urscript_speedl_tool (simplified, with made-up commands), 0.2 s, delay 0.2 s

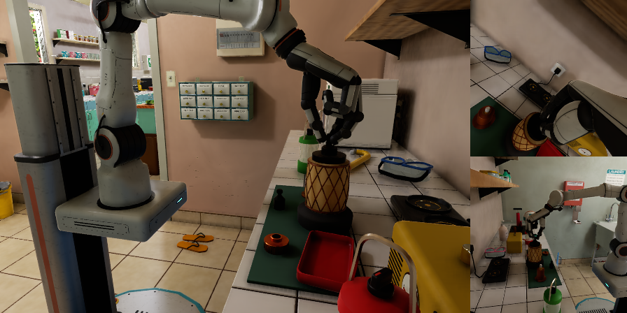R 202 126 631, 4 100 -1, 98 -4 -17, 3, tips 22 53 176, 34 76 178, 9 78 178, -14 57 88, -30 57 79. Base. Camera 342, 0 27 96, 100 1 0

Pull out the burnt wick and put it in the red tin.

speedl(in_tool([0.001, 0.001, -0.031, 0.00, 0.00, 0.00]), a=5)
rq_move(255)
set_thumb([0.000, 0.000, 0.000])
set_index([0.000, 0.000, 0.000])
set_middle([0.000, 0.000, 0.000])
set_ring([0.000, 0.000, 0.000])
set_little([0.000, 0.000, 0.000])
set_base([0.000, 0.000, 0.00])
